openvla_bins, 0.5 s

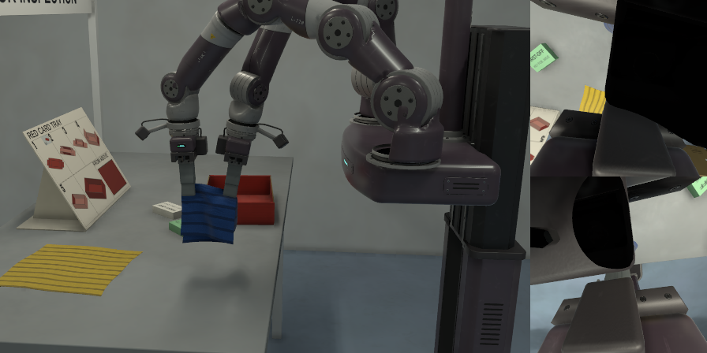R -75 30 1362, -19 95 27, 3 -27 96, 2. L -166 28 1364, 5 96 26, -2 26 -96, 3. Base. Camera 580, 1 -97 -26

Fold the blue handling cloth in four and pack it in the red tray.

129 128 128 128 128 128 11 128 128 128 128 128 128 14 128 128 128
